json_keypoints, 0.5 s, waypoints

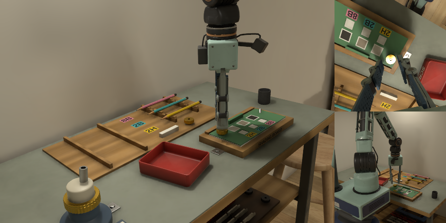R 383 71 69, -1 0 -100, -66 75 1, 36. Base. Camera -62 663 396, 67 -63 -39, -70 -71 -6
{"arm": {"points": [383.3, 70.8, 189.4, 400.9, 50.0, 69.3, 364.1, 92.2, 69.6]}, "base": [0.0, 0.0, 0.000]}

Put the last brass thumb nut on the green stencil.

{"arm": {"points": [413.1, 65.8, 204.6, 444.1, 60.8, 84.4, 380.8, 70.0, 84.7]}, "base": [-0.1, -0.1, 0.000]}
